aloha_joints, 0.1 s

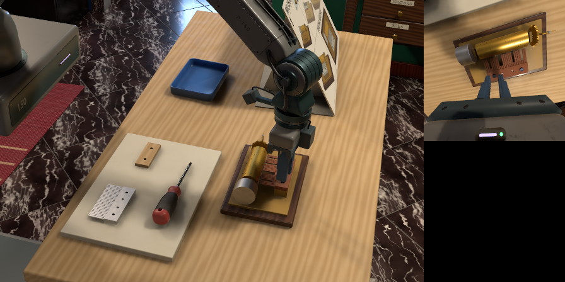R joints -12 66 -27 66 30 55 170, 709 -27 72, -1 0 -100, 16 99 0, 17. Torso joints 596. Base. Camera 825 -1094 898, -20 79 -58, 96 27 4
[-0.203, 1.149, -0.475, 1.157, 0.529, 0.959, 2.974, 0.15, 0.596, 0.000, 0.000, 0.000]

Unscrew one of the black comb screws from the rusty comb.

[-0.201, 1.151, -0.473, 1.156, 0.530, 0.956, 2.973, 0.15, 0.596, 0.000, 0.000, 0.000]
